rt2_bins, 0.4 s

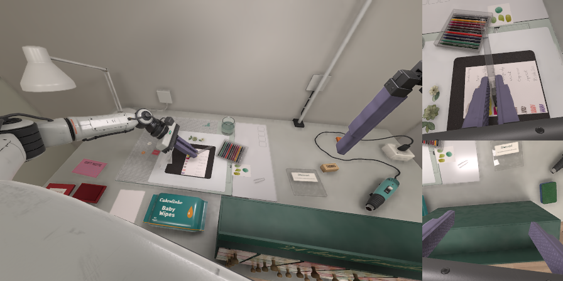R 390 -201 399, 0 0 -100, 0 -100 0, 128. L 502 247 52, 19 -65 -74, -96 -27 0, 11. Base. Head 21 49. Camera 143 28 611, 62 24 -75, 36 -93 0

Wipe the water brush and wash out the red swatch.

0 128 128 128 128 128 128 0 131 115 127 128 128 128 237 128 128 128 128 128
